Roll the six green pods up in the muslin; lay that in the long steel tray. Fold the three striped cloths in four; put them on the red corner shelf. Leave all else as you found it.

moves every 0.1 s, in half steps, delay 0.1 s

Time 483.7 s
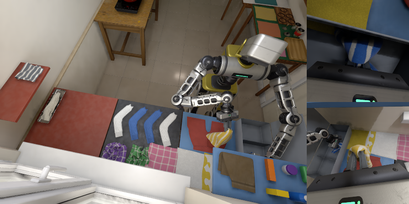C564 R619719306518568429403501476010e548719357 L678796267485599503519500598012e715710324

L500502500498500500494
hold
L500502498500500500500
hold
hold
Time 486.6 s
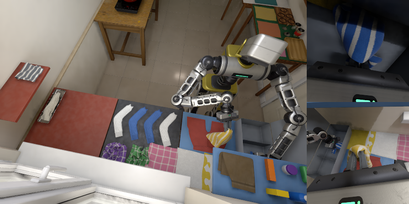C564 R619719306519568429403501476010e548719357 L690796267505600499513500599007e718706323

L512500503499496492500
L514500503499496490500
L514500503499496490500
L512500503499496492500
L512500503499496492500
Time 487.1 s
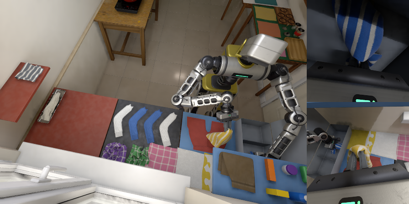C564 R619719306518568429403501476010e548719357 L694796268513599499509500600007e718705323

L514500503501496490500
L514500503501496490500
L514500503499496492500
L512500503499498492500
L512500503499496492500e496494498
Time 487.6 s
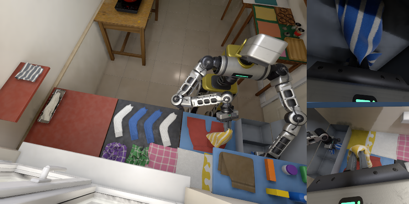C564 R619719306519568429403501476010e548719357 L697795269521598500505499600007e717704322

L512500503499496492500e496494498
L512500505499496492500e498496498
L512500505501498492500e496496500
L512500503501498492500
L514500503499496492500
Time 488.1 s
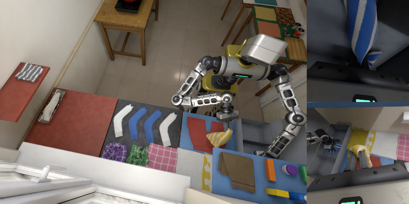C564 R619719306518568429403501476010e548719357 L701795270529596500502499600007e716703322

L514500505499496492500
L514498505499496492500
L512498503499496492500
L514500503499496492500
L516500505499496492500
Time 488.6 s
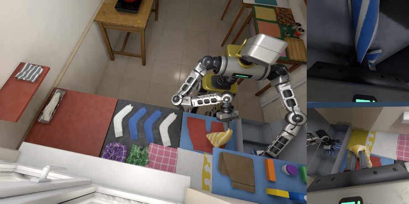C564 R619719306519568429403501476010e548719357 L704795271536593501499500600007e716703322

L516500505501496492500
L518500505501496490500
L520502505499496490500
L518500505499496492500
hold
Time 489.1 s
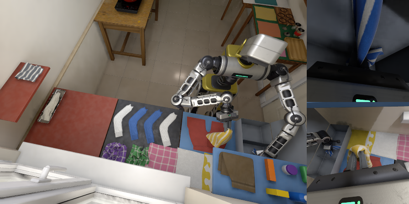C564 R619719306519568429403501476010e548719357 L706795272542591502495500600007e714703322

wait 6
L514502501
L516502503
L519500507502496496500
L521500508502494494500
L523500510
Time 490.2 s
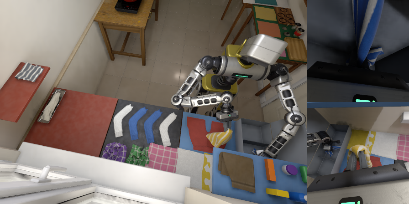C564 R619719306519568429403501476010e548719357 L707795273543590503494500600007e715703322

L523500510500496494500
L525500510500494494500
L529500510502494494500
L529500510502494494500
L525502508
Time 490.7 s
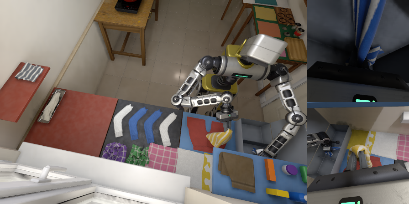C564 R619719306519568429403501476010e548719357 L709795275544590504490500599007e716703322

L525500506502496494500
hold
hold
L520502505
hold
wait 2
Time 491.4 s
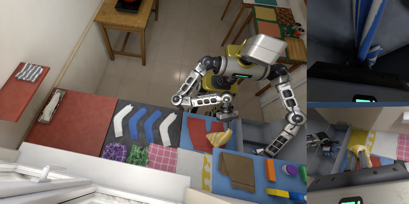C564 R619719306519568429403501476010e548719357 L710795276545589505488500599007e716703322

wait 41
L520498505
L519494509502496494500
L519492511
L519492511502496494500
L521492510502494494500
L519490513502494494500
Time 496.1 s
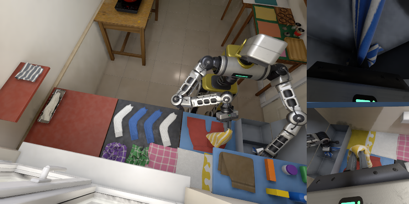C564 R619719306519568429403501476010e548719357 L709793277546589507486500599007e717702322

L519490511502494494500
L519490511
L519490511502496494500
L521490510502494494500
L519490509500496496500
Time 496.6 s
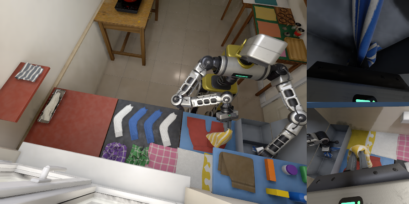C564 R619719306519568429403501476010e548719357 L709790279547588508482500598007e718700322

L519488507500498498500
L517488507500498500500
L515488507
L517488507500496498500
L517488507500496500500
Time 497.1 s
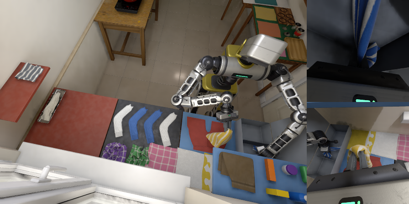C564 R619719306519568429403501476010e548719357 L708788280545589508481501598007e720698322

L515488507
L514486505500498500500
L514486505
L514486505500498500500
L514486505
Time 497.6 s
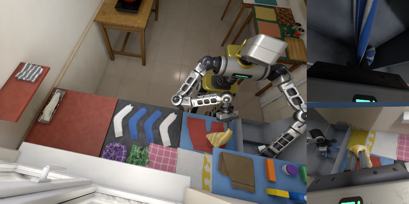C564 R619719306519568429403501476010e548719357 L707785280543590508480501598007e723696322

L514486505500498500500
L514486505500498500500
L514486505500498500500
L514486505500498500500
L512486503500498500500
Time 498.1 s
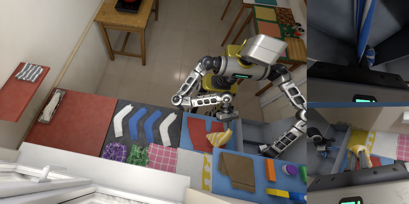C564 R619719306519568429403501476010e548719357 L707782281540591507479501598007e725694323

L512486505500498500500
L512484505500498500500
L512484505500498500500
L510484505500498500500
L510484505502498500500
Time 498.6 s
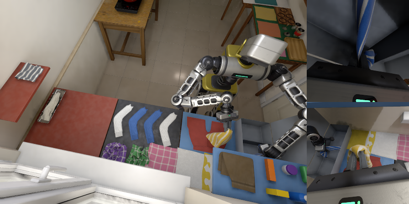C564 R619719306519568429403501476010e548719357 L706779281537593507479502598007e727692323

L512484503502498500500
L512484505500498500500
L512484505500500500500
L510484505500500500500
L510484505498498502500
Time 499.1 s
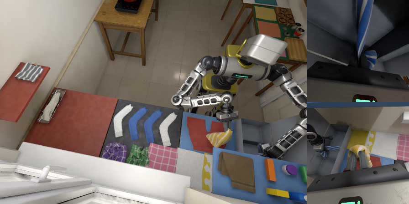C564 R619719306519568429403501476010e548719357 L705777281535594506479501598007e729690324

L510482505
L510482505498498500500
L510482505498498502500
L508484505498498502500
L506484506498498502500
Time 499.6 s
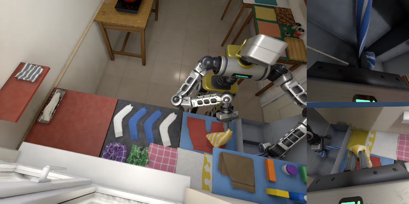C564 R619719305519568429403501476010e548719357 L704774281531595504478503597007e732688325

L506482506496498502500
L506482506496498504500
L506482506496498504500
L506482506496498504500
L504482504494498504500
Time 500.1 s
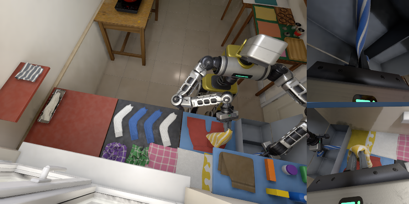C564 R619719305519568429403501476010e548719357 L702771282526597501477505597007e735687327

L502482504494498504500
L502482504496498502500
L502482506496498502500
L502482506496498504500
L502484504496498504500
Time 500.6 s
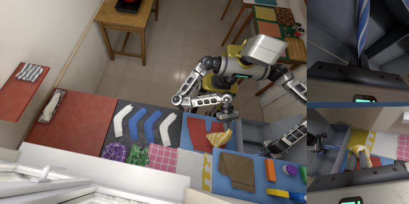C564 R619719305519568429403501476010e548719357 L700769283521598497475509596006e738685328

L500484504494498504500
L500482506494500504500
L500482506494500504500e513484509
L500482504496498504500
L500480504496498504500
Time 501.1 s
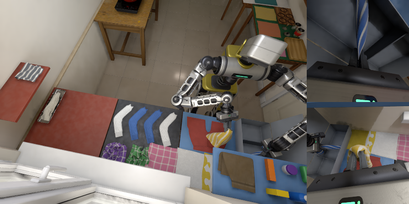C564 R619719306519568429403501476010e548719357 L699767283516598492474512596006e741684330

L498480504494498506500
L498482504494498506500
L498482504494500504500
L498480504494500504500
L496480506494498506500
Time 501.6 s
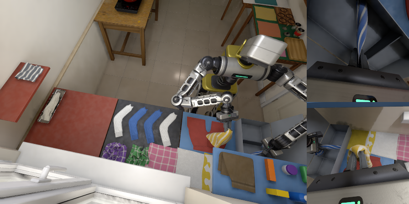C564 R619719305519568429403501476010e548719357 L697765283511599487473515595006e743683332

L496480506494498506500
L496482504494500506500
L496482504494500506500
L494482504495498508500
L494480504495498508500
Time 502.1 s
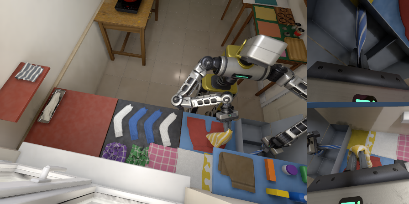C564 R619719305519568429403501476010e548719357 L694763284505598483471518594006e746682334

L494480506493498509500
L492480507493498511500
L492482505493498511500
L492482505493500511500
L492482505493500511500
